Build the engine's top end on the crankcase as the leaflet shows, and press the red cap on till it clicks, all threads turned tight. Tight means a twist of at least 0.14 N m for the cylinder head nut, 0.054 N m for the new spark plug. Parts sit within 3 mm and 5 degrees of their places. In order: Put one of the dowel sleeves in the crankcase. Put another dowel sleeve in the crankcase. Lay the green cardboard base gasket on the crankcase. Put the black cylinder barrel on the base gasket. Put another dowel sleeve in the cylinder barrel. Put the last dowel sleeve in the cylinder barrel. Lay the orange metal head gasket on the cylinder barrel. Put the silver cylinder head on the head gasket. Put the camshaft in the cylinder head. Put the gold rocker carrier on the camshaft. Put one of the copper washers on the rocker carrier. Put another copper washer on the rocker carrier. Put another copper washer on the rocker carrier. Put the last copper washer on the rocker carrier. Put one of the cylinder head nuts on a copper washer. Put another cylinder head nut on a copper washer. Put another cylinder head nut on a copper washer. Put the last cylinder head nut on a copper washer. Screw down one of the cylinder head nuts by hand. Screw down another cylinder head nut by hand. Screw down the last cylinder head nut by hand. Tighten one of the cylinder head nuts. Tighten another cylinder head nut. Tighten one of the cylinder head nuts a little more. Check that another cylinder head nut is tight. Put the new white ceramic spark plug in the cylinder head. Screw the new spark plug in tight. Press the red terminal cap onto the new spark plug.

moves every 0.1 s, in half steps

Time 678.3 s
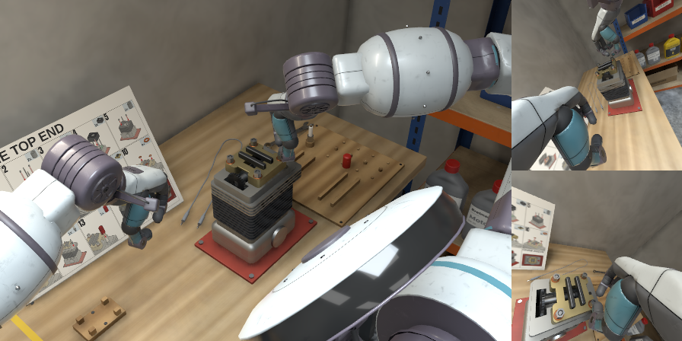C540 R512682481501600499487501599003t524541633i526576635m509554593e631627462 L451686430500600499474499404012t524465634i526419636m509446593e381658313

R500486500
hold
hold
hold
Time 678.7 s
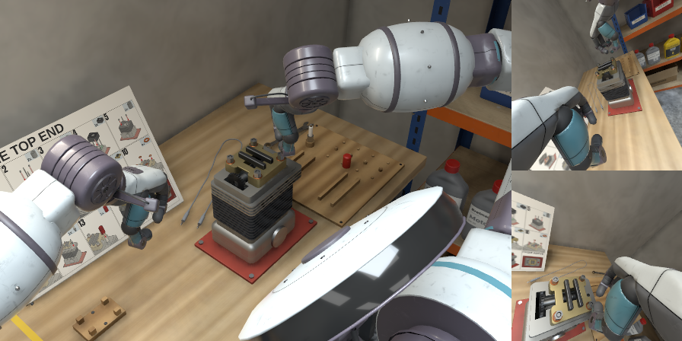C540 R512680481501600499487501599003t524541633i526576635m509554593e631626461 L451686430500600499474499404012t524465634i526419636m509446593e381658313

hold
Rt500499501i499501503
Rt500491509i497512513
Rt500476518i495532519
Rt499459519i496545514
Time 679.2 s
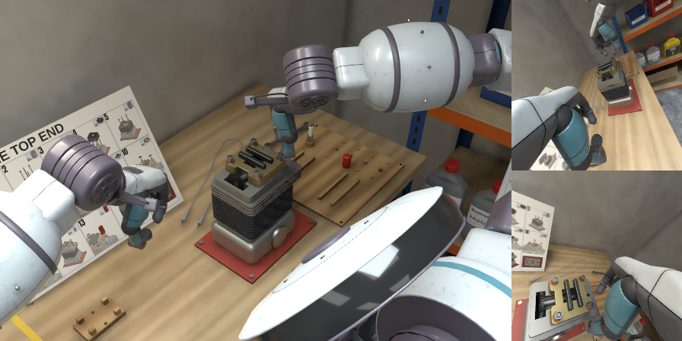C540 R512680481501600499487501599031t524525648i522599653m509554593e631626461 L451686430500600499474499404012t524465634i526419636m509446593e381658313

Rt498456509i499538504
Rt499471501
Rt498486497i500507498
Rt499494498
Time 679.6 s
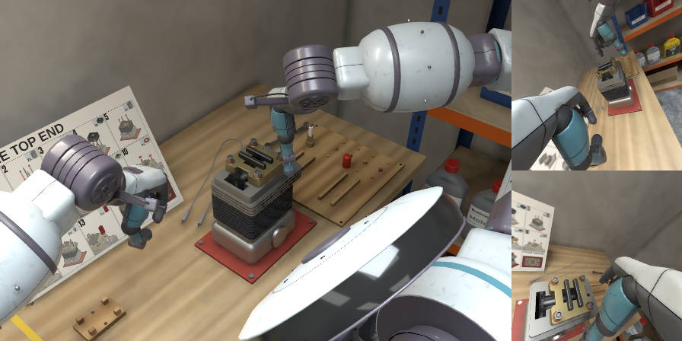C540 R512680481501600499487501599082t522489653i522629653m509554593e631626461 L451686430500600499474499404012t524465634i526419636m509446593e381658313

Rt499497499
Ri500501500
hold
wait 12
R500486500500490500500t500508501i500497501
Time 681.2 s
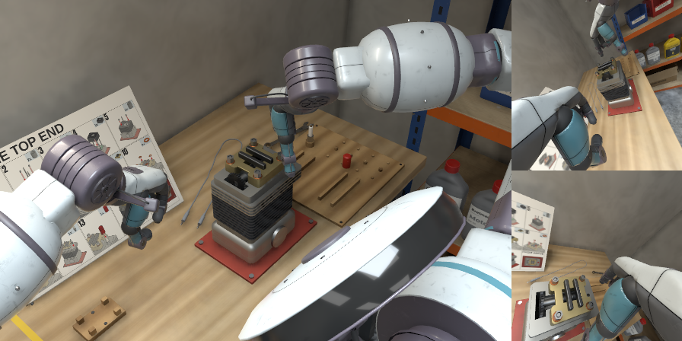C540 R512680481501600499487501599085t521486652i521628653m509554593e631626461 L451686430500600499474499404012t524465634i526419636m509446593e381658313

R503474504500482500500t500511501i500493501
R510480525500476502500t500513501i500490501
R518498550500476500500t500511500i500490500
R525520577500478500500t500511500i500491500
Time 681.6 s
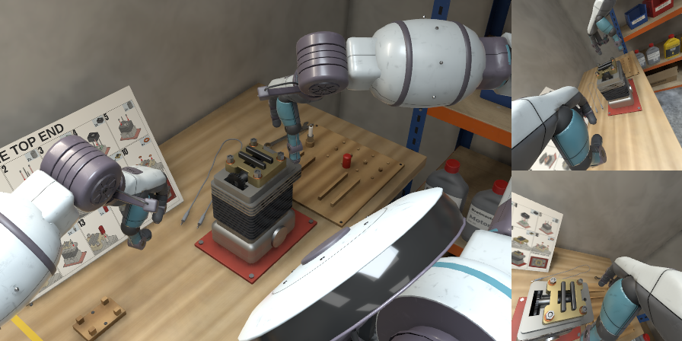C540 R514677485501600500472501596065t522500653i522617655m509554593e636633461 L451686429500600499474499404012t524465634i526419636m509446593e381658313

R530534594500482500500t500511500i500490500
R533544600500484502500t500511500i500490500
R535544600500486502500t500512500i500489500
R535542600502486502500t500511500i500489500
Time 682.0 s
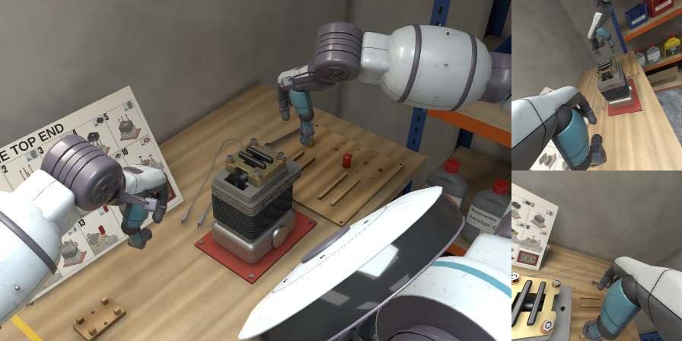C540 R520684505501600499460501592045t522514653i522604655m509554593e643647461 L451686430500600499474499404012t524465634i526419636m509446593e381658313

R533544600502486500500t500510500i500489500
R533544602502486500500t500509500i501489500
R533544602502486500500t500509500i501489500
R533544600502486502500t500509500i501489500
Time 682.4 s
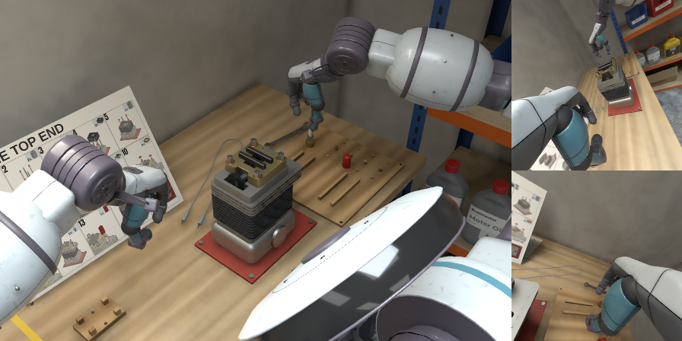C540 R526693526501600499451502587026t522526653i522590655m509554593e645654461 L451686430500600499474499404012t524465634i526419636m509446593e381658313

R531544600500486502500t500509500i500495500e495516507
R531542600500486502500t500502500i500495500
R531542600502486500500t500503500i500496500
R531542600502486500500t500501500i500497500
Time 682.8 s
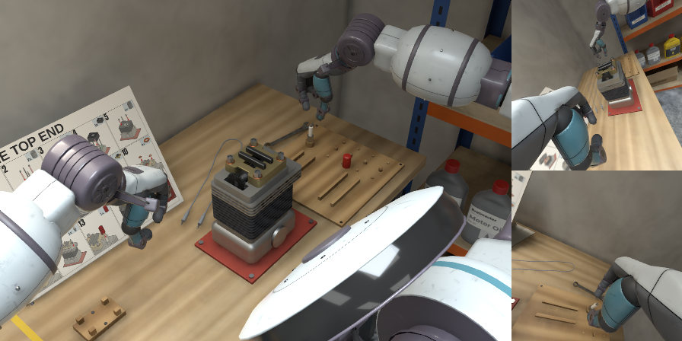C540 R533702547501600498442502581016t521532653i523583655m509554593e643655463 L452686430500600499474499404012t524465634i526419636m509446593e381658313

R530544596502484502500t501511497i502489497m500500497
R523554579502480502500t500501500i500499500m500501500
R518564558502476502500t500504499i501496499m499500500
R507560531502476500500t500508498i501492498m500500498
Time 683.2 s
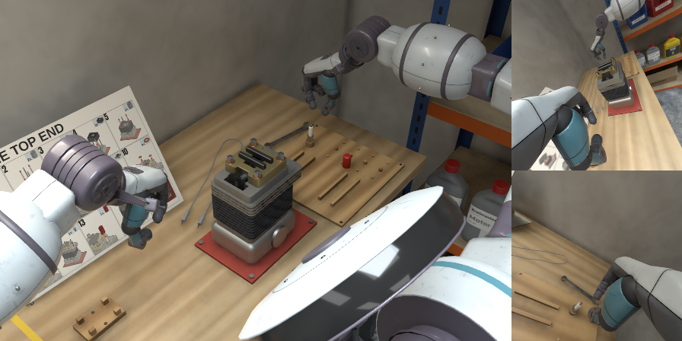C540 R538713563501600499431502572009t522537652i524578654m509555592e637653467 L452686430500600499474499404012t524465634i526419636m509446593e381658313

R502550512502480500500t500498501i500502501m500500501
R498526500i499506502
R500510498500496502500
hold
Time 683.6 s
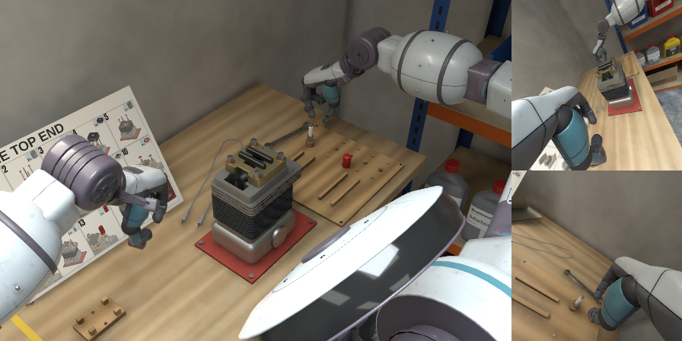C540 R538720565501600499424501565011t522536653i523580655m509555593e636654468 L451686430500600499474499404012t524465634i526419636m509446593e381658313

R500500500500500500500
hold
hold
hold
